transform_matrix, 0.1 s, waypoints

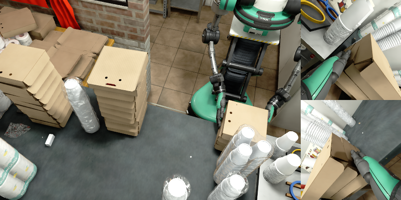R 531 -8 99, 37 92 -16, 83 -40 -39, 30, tips 56 104 74, 27 143 98, 4 154 101, -17 144 97, -40 123 85. L 532 75 96, 38 -91 -15, -81 -41 41, 30, tips 56 -104 74, 27 -143 96, 4 -153 102, -18 -145 97, -40 -123 85. Base. Camera 1267 -206 1192, -52 -20 -83, -33 94 -2
right matrix: 0.424 0.828 0.366 0.531 -0.015 -0.398 0.917 -0.008 0.906 -0.394 -0.157 0.099; gripper: 0.030; thumb: 0.056 0.104 0.074; index: 0.027 0.143 0.098; middle: 0.004 0.154 0.101; ring: -0.017 0.144 0.097; little: -0.040 0.123 0.085
left matrix: 0.436 -0.815 0.383 0.532 0.034 -0.410 -0.911 0.075 0.899 0.410 -0.151 0.096; gripper: 0.030; thumb: 0.056 -0.104 0.074; index: 0.027 -0.143 0.096; middle: 0.004 -0.153 0.102; ring: -0.018 -0.145 0.097; little: -0.040 -0.123 0.085
base: 0.000 0.000 0.000

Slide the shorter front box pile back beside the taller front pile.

right matrix: 0.425 0.839 0.340 0.530 -0.019 -0.367 0.930 -0.001 0.905 -0.402 -0.140 0.100; gripper: 0.016; thumb: 0.056 0.104 0.075; index: 0.026 0.140 0.101; middle: 0.007 0.147 0.110; ring: -0.017 0.139 0.103; little: -0.039 0.122 0.086
left matrix: 0.433 -0.828 0.357 0.531 0.036 -0.380 -0.924 0.067 0.901 0.413 -0.134 0.098; gripper: 0.016; thumb: 0.056 -0.104 0.075; index: 0.027 -0.140 0.101; middle: 0.005 -0.149 0.106; ring: -0.018 -0.142 0.101; little: -0.040 -0.122 0.087
base: 0.000 -0.003 0.000
